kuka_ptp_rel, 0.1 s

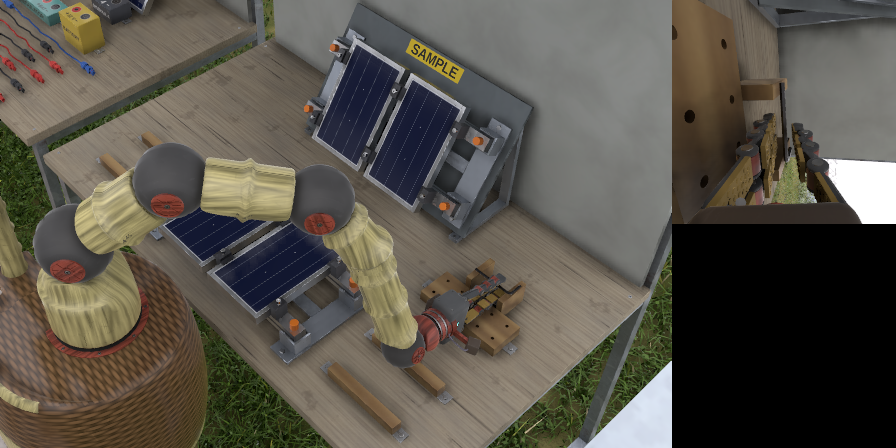R joints 40 51 39 74 135 68 101, 726 -350 58, 98 3 -18, 18 0 98, 18. Torso joints 321. Base. Camera -280 -1014 1475, 45 52 -73, 75 -66 0

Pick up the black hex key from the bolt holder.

GRIP(0.0)
